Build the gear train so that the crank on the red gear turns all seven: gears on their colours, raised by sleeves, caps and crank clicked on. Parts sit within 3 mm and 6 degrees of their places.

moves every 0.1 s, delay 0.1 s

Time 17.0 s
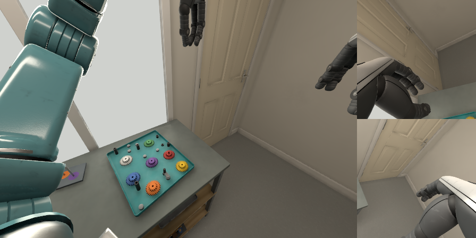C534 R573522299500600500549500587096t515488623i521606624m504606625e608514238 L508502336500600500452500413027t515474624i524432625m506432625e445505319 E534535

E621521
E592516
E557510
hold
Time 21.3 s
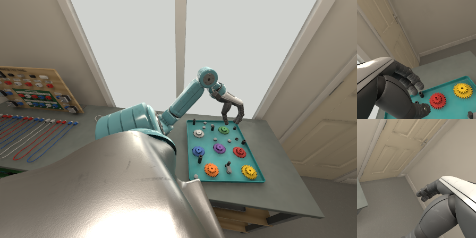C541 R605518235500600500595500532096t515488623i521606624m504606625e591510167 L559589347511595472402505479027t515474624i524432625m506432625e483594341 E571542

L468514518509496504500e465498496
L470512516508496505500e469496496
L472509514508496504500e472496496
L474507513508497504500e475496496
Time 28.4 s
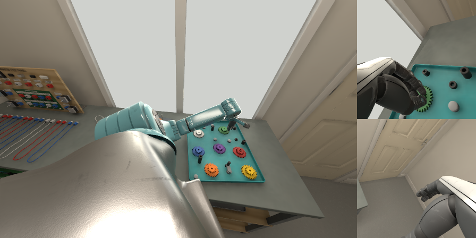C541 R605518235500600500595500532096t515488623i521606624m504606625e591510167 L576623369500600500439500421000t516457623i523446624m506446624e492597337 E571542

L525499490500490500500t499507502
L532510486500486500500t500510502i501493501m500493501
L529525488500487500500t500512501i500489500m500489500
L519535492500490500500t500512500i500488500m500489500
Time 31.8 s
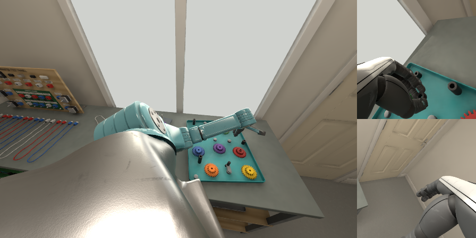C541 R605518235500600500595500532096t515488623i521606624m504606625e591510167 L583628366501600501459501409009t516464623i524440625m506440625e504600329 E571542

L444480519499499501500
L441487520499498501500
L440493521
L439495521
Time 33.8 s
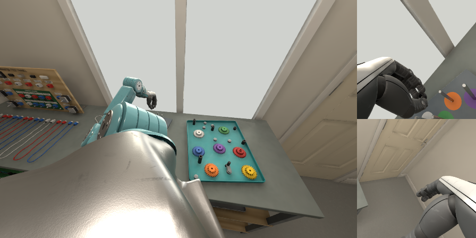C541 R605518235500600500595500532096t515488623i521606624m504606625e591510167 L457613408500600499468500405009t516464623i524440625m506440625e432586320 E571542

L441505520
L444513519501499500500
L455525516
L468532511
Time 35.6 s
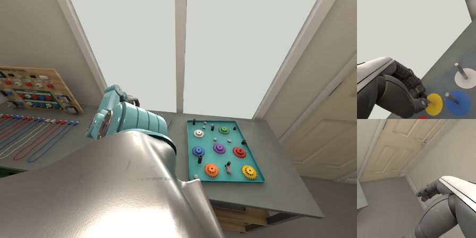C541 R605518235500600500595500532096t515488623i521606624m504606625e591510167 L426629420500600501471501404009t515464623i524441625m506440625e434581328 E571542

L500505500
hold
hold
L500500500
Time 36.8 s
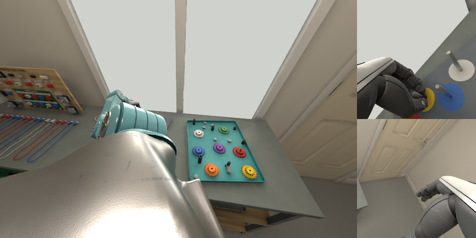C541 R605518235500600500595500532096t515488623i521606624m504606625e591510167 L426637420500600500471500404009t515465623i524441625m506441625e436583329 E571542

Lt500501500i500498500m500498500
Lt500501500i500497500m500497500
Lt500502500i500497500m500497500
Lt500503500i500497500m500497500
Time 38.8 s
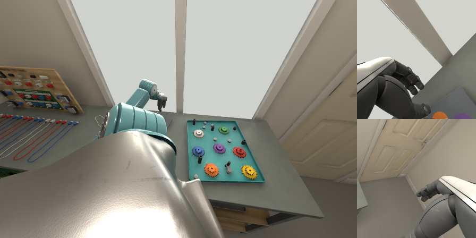C541 R605518235500600500595500532096t515488623i521606624m504606625e591510167 L478618409499600500479500402028t515475625i524432625m506431625e440590325 E571542

L566506487499497500500
L565506487499497500500
L565505487500497499500e533502520
L566505487500497499500
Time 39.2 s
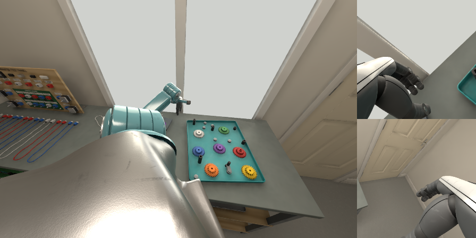C541 R605518235500600500595500532096t515488623i521606624m504606625e591510167 L506620404499600500484500401028t515475625i524432625m506431625e452593332 E571542

L566506487500497500500
L566506486500497500500
L565506486500497499500
L565506486500498499500
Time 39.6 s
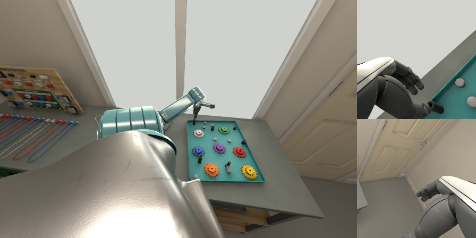C541 R605518235500600500595500532096t515488623i521606624m504606625e591510167 L537623398499600500489500401028t515475625i524432625m506431625e475594340 E571542

L566506486500498499500
L567505486500498499500
L567505486500497499500
L566505487
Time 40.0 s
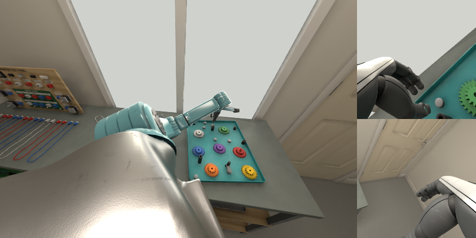C541 R605518235500600500595500532096t515488623i521606624m504606625e591510167 L562625393499600500492500400028t515475625i524432625m506431625e495595339 E571542

L563507487500498500500
L558511488500498500500
L545515491
L525517495
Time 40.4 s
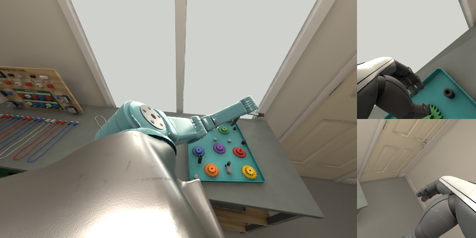C541 R605518235500600500595500532096t515488623i521606624m504606625e591510167 L588628387499600499496499400028t515475625i524432625m506431625e521588333 E571542

L509515498
L502508499
L501502500
hold
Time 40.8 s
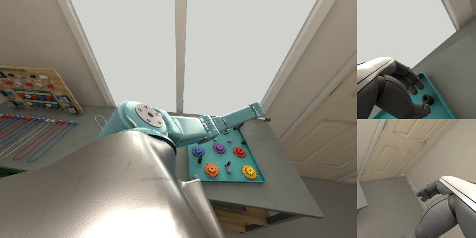C541 R605518235500600500595500532096t515488623i521606624m504606625e591510167 L595634386499600500496500400028t515475625i524432625m506431625e528585330 E571542

hold
L500505500500499499500
L500509500
L500512500
L500512500
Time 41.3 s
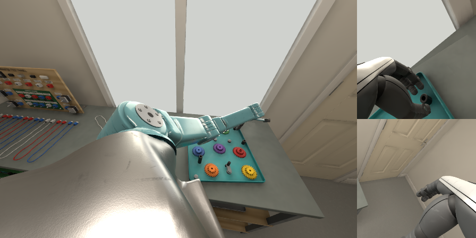C541 R605518235500600500595500532096t515488623i521606624m504606625e591510167 L595636386500600500497500400028t515475625i524432625m506431625e528585329 E571542

L500508500
hold
hold
Lt500496500i500502500m500503500
L500500500500499500500t500491500i500508500m500508500
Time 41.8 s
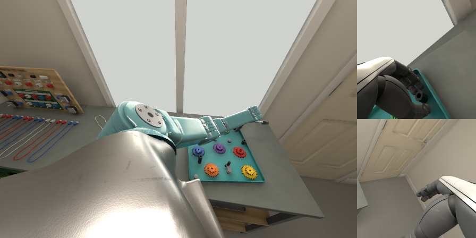C541 R605518235500600500595500532096t515488623i521606624m504606625e591510167 L595639386500600500497500400028t515475625i524432625m506431625e528585329 E571542

Lt500495500i500504500m500504500
L500500500t501494498i499502499m500502499
Lt500498500i500502500m500502500
Lt500497500i500504500m500504500
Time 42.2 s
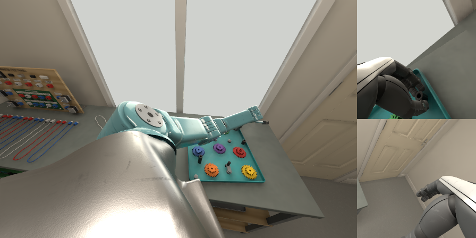C541 R605518235500600500595500532096t515488623i521606624m504606625e591510167 L595639386500600500498500400015t515467624i524437625m506437625e528585329 E571542

Li500503501
Lt500501500i500504500m501500500
Lt500496498i499501499m500501499
Lt501489497i499503498m500504498
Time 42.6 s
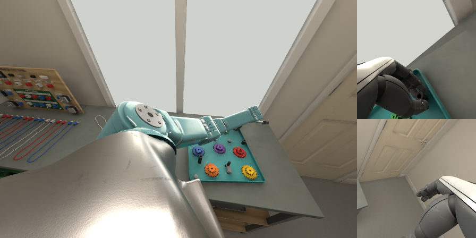C541 R605518235500600500595500532096t515488623i521606624m504606625e591510167 L595639386500600500498500400013t515468624i524440625m507439625e528585329 E571542

Lt502485495i499504498m499506497
Lt501490497i499504499m500505498
Lt501492498
hold
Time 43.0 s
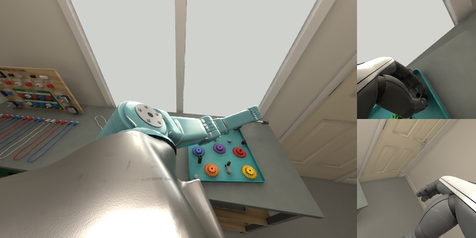C541 R605518235500600500595500532096t515488623i521606624m504606625e591510167 L595639386500600500498500400010t515464623i524439625m506439625e528585329 E571542

Li499505498
hold
Lt501490497
L500499500m499505498
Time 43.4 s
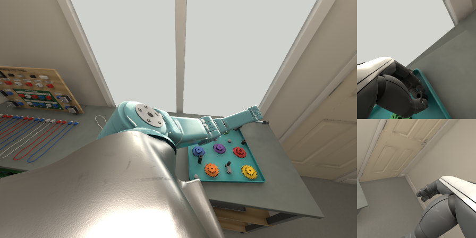C541 R605518235500600500595500532096t515488623i521606624m504606625e591510167 L595639386500600500498500400011t515465624i523440625m507439625e528585329 E571542

L499494501
L495487501t501489497m500506498
L481481503t501489496i499505499
L465478505
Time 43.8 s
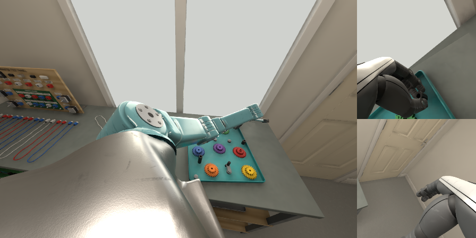C541 R605518235500600500595500532096t515488623i521606624m504606625e591510167 L593635386500600500498500400010t515465624i523440625m506439625e527586329 E571542

L450482508t501488496i499506498e450520518
L442487509t501487496i499507498m499508497
L438491509
L438492510t502487496
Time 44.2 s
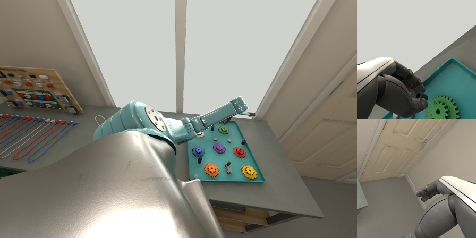C541 R605518235500600500595500532096t515488623i521606624m504606625e591510167 L572628389501600500498500400010t515464624i524440625m506440625e508593336 E571542

L437492510m500507497
L437492510
L438492510
L438492510
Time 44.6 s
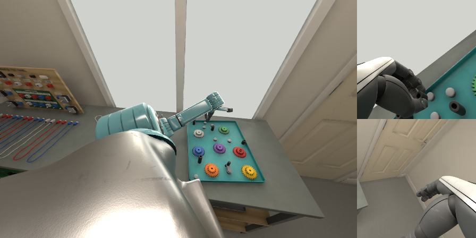C541 R605518235500600500595500532096t515488623i521606624m504606625e591510167 L543624394501600500498500400010t515465624i524440625m506440625e478596339 E571542

L438492510
L438492510
L438492510500501501500e454493486
L438492510e458494483
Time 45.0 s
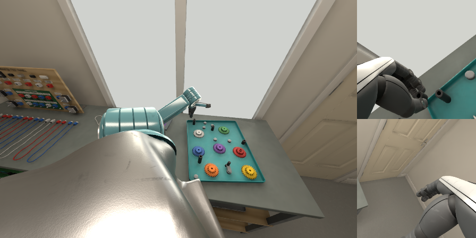C541 R605518235500600500595500532096t515488623i521606624m504606625e591510167 L520621397501600500497500400010t515465624i524440625m506440625e462595336 E571542

L438492510e463495481
L438493509e468496480
L438492510e471495480
L438492510e475494481
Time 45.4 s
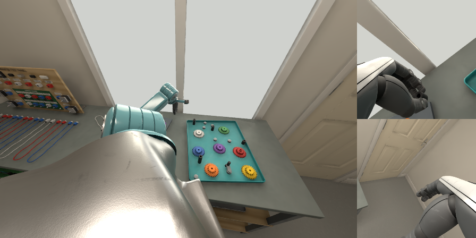C541 R605518235500600500595500532096t515488623i521606624m504606625e591510167 L494618401500600500496500400010t515465624i524440625m506440625e446592328 E571542

L438492510e477493483
L438492509e479492485
L438492509e481491487
L438494510e484489490
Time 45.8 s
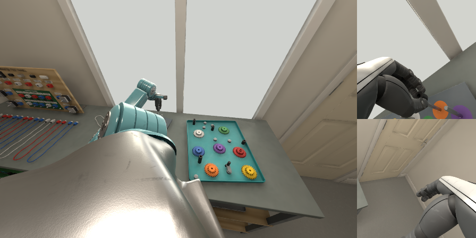C541 R605518235500600500595500532096t515488623i521606624m504606625e591510167 L467614406500600500496500400010t515465624i524440625m506440625e436590321 E571542

L439498510
L441505509
L451516507
L464525505
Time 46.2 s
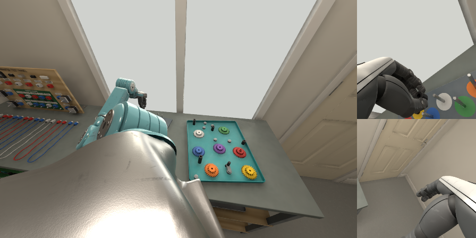C541 R605518235500600500595500532096t515488623i521606624m504606625e591510167 L442615410500600500497500400010t515465624i524440625m506440625e430586317 E571542

L481525503
L493519501
L499510500
L500504500500500500500
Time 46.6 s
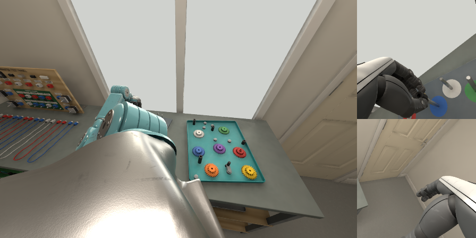C541 R605518235500600500595500532096t515488623i521606624m504606625e591510167 L435624410500600500497500400010t515465624i524440625m506440625e430587316 E571542

L501500500
hold
hold
L501502500
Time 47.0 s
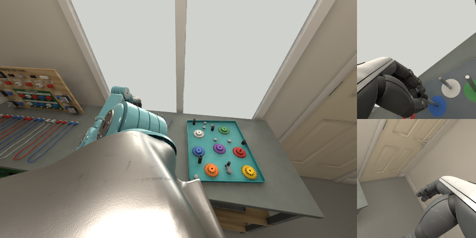C541 R605518235500600500595500532096t515488623i521606624m504606625e591510167 L435624411500600500497500400010t515465624i524440625m506440625e430587316 E571542

L501504500
L501505500
L500505500
L500506500
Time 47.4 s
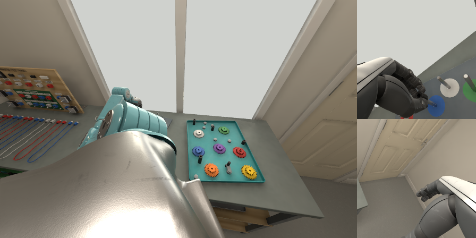C541 R605518235500600500595500532096t515488623i521606624m504606625e591510167 L435626411500600500497500400010t515465624i524440625m506440625e430587315 E571542

L500506500
L500504500
hold
hold
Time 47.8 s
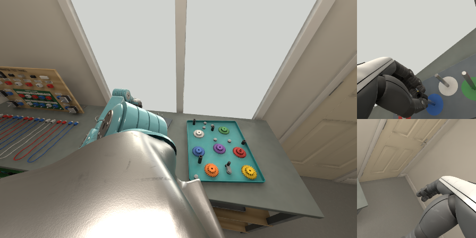C541 R605518235500600500595500532096t515488623i521606624m504606625e591510167 L435628410500600500497500400009t515465624i524441625m506440625e431588315 E571542

L500503500
L500508500
L500515501
L500519501
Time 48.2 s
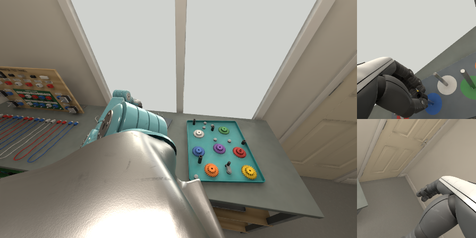C541 R605518235500600500595500532096t515488623i521606624m504606625e591510167 L435630410500600500497500400010t515465624i524441625m506440625e431589315 E571542

L500518500
L500514500t501490497i499504499m500505498
L500509500t500497499i500501499m500502499
L500504500t500501500i500499500m500499500
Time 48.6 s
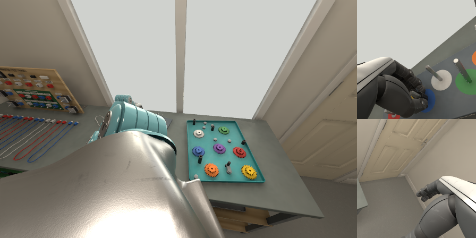C541 R605518235500600500595500532096t515488623i521606624m504606625e591510167 L435637410500600500497500400010t515465624i524441625m506440625e433591315 E571542

Lt500501500i500499500m500499500
Lt500501500i500498500m500498500
Lt500502500i500497500m500498500
Lt500505500i500495500m500495500
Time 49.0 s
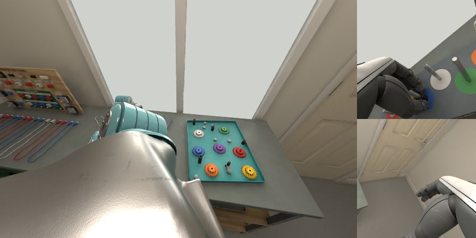C541 R605518235500600500595500532096t515488623i521606624m504606625e591510167 L435637410500600500497500400014t515467624i524439625m506438625e433591315 E571542

Lt500505500m500495500
Li500497500m500497500
hold
L500494500
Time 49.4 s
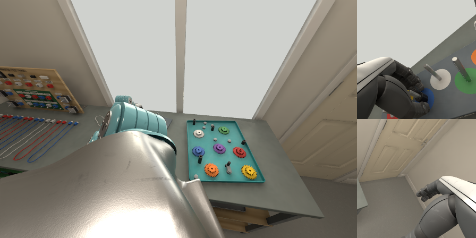C541 R605518235500600500595500532096t515488623i521606624m504606625e591510167 L435637410500600500497500400023t514472624i524434625m506433625e433591315 E571542

L501485500
L505470499
L512460496t501502500i500498500m500498500
L527458491500499500500
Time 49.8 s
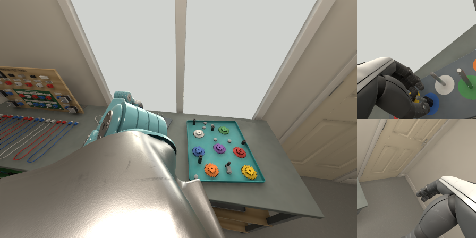C541 R605518235500600500595500532096t515488623i521606624m504606625e591510167 L437628410500600500497500400024t515472624i524434625m506433625e432589315 E571542

L542464486500498500500
L552475483500497500500t500501500
L557486481
L559494481499498500500
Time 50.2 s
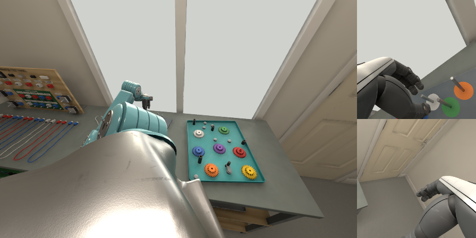C541 R605518235500600500595500532096t515488623i521606624m504606625e591510167 L455615404500600501500501400027t515474624i524432625m506432625e431589314 E571542

L560499481499497500500
L560503481500497500500
L560505480500497500500
L560506480
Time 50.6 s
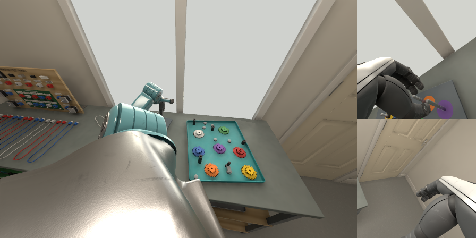C541 R605518235500600500595500532096t515488623i521606624m504606625e591510167 L480615396499600501504501400028t515474624i524432625m506432625e438594317 E571542

L560505481500497499500e525507519
L560505481500497499500
L559506480499497500500
L560506480499497500500
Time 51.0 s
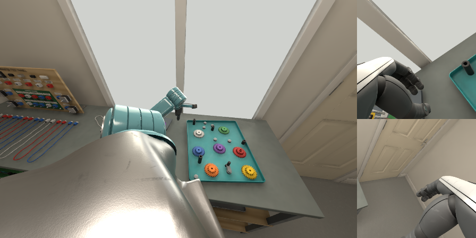C541 R605518235500600500595500532096t515488623i521606624m504606625e591510167 L505617387499600501508501400028t515474624i524432625m506432625e449597325 E571542

L560506481500497499500
L560505481500498499500
L560506480499498500500
L560506479499497500500
